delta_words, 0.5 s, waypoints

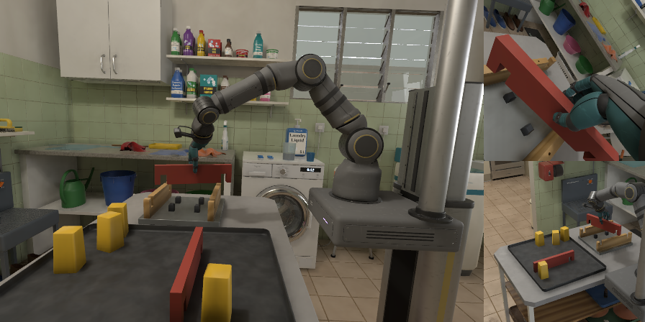R -149 162 845, 1 100 0, -33 1 95, 13, tips 12 34 104, 20 60 105, 3 59 104. Base. Camera 325, 1 15 99, 100 -4 0

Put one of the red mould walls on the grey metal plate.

R left 32 down 14 away 134 cw 18 close 13t501511495i500494499m500495498 B500500500
